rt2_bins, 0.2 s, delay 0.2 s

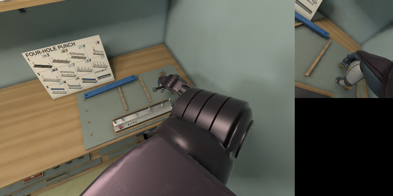R 328 -440 103, 0 0 -100, 78 -62 0, 35, tips 12 16 105, 20 63 106, 5 63 105, -8 34 54, -18 33 49. Base. Head -48 60. Camera 93 -53 761, 33 -37 -87, -75 -67 0

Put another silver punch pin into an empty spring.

0 134 98 124 129 129 115 143 128 128 128 128 128 128 128 128 128 128 128 128 128 128 128 128 128 128 128 128
